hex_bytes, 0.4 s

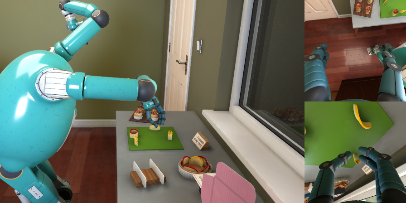R 59 561 1409, 39 91 -11, 72 -23 66, 16, tips 0 -18 146, 12 16 147, -12 16 147. L -410 218 1753, 37 93 -1, -3 0 -100, 126, tips 0 75 145, 12 -74 147, -12 -74 147. Base. Camera 634, 1 30 95, 100 -5 0

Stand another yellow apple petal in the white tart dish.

9FA8B47708257F4461DDF800800800800800800800800800800800800800800800000800800800800800800800800800800800800
